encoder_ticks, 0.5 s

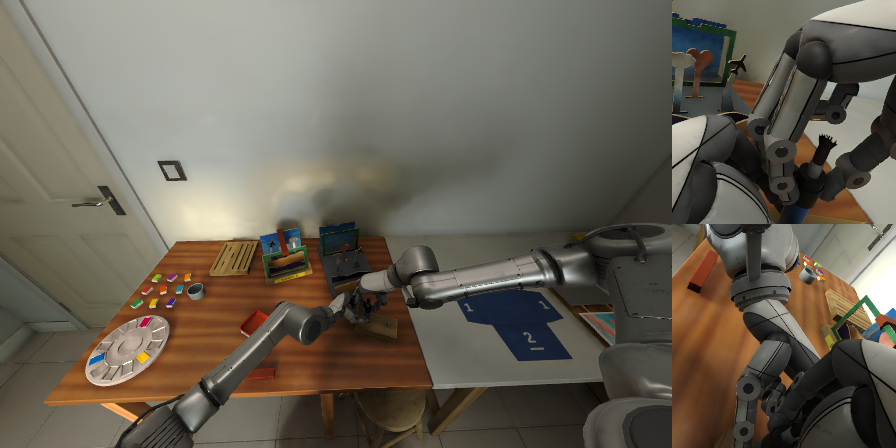R joints 57 71 -89 125 51 -29 20, 520 -196 116, 0 -1 -100, 47 88 -1, 12, tips 16 37 133, 24 67 135, 5 64 134, -11 44 65. L joints 28 13 -45 83 -134 35 -136, 522 -192 72, -20 -76 -62, -97 25 0, 3, tips 16 -37 134, 17 -64 135, 7 -48 68, -11 -47 60. Torso joints 792. Base. Camera 141 -19 726, 79 -16 -59, -19 -98 0
2697,2852,1037,3471,2623,1718,2279,12,16,37,133,24,67,135,5,64,134,-11,44,65,2368,2191,1537,2996,526,2441,503,3,16,-37,134,17,-64,135,7,-48,68,-11,-47,60,792,0,0,2048

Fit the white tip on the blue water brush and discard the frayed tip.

2809,2793,1060,3334,3297,1579,1414,0,17,62,123,23,50,129,6,52,128,-11,45,61,2369,2190,1537,2995,526,2442,503,0,21,-77,113,25,-25,112,7,-48,67,-11,-47,60,792,0,0,2048
